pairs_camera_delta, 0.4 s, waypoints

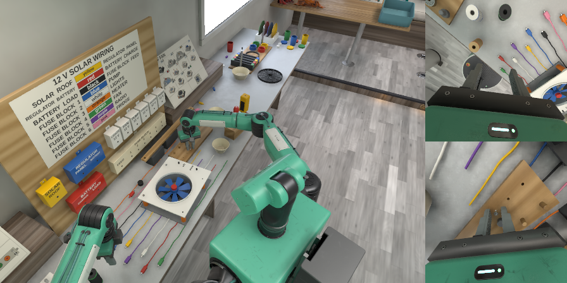R -123 32 1572, -1 71 70, -92 26 -28, 21. L -321 359 924, -1 72 70, -11 -69 71, 56. Base. Camera 1160, 1 -71 -70

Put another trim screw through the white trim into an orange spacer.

R: position x=+0 y=+0 z=+0 rotation rx=+0.0 ry=-0.3 rz=+0.3 grip=-21 | L: position x=+0 y=+0 z=+0
